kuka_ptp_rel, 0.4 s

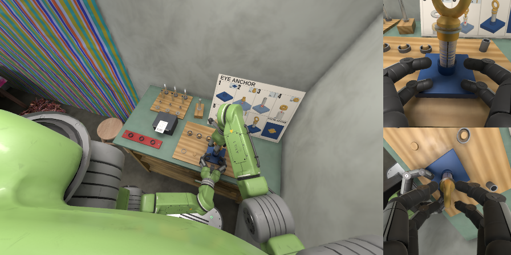R joints -29 -28 88 40 137 124 -163, 425 -8 157, 0 0 -100, 85 -52 0, 24, tips 19 -20 146, 18 20 146, -18 20 146, -18 -20 147. L joints -69 -23 16 76 -60 -76 -142, 401 -8 51, 96 0 -28, 0 -100 0, 43, tips 18 30 131, 18 -29 130, -18 -29 131, -18 29 131. Torso joints 806. Base. Camera 95 22 837, 48 16 -86, 32 -95 0

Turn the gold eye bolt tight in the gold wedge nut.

R: PTP_REL {A1 0.02, A2 0.28, A3 -0.29, A4 0.01, A5 -0.05, A6 0.06, A7 0.81}
R: GRIP(10.2)
R: SET_thumb({thumb_x 0.0, thumb_y 7.3, thumb_z 0.1})
R: SET_index({index_x 0.0, index_y -6.0, index_z 0.1})
R: SET_middle({middle_x 0.0, middle_y -10.5, middle_z -0.4})
R: SET_ring({ring_x 0.0, ring_y 4.7, ring_z -0.1})
L: GRIP(42.6)
